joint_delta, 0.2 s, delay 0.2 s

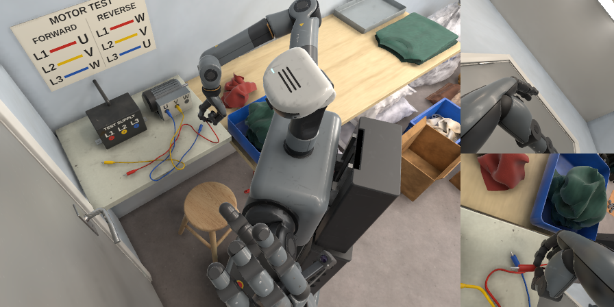R joints 61 105 -78 123 -72 65 -4, 399 -256 63, 44 47 -76, -74 -28 -61, 0, tips 16 38 107, 24 52 109, 6 45 63, -13 42 57. L joints -32 40 118 140 -84 8 -116, 93 334 683, 72 -38 58, 36 -52 -78, 96, tips 17 13 122, 29 -106 123, 6 -107 125, -18 -107 121. Torso joints 655. Base. Camera 61 448 986, 18 -53 -83, -95 -31 -1

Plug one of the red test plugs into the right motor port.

R498492500480503502496500t503510496i499491494m500500500r500499501 L502502499500502502496500t500500500i500500500m500500500 B500500500
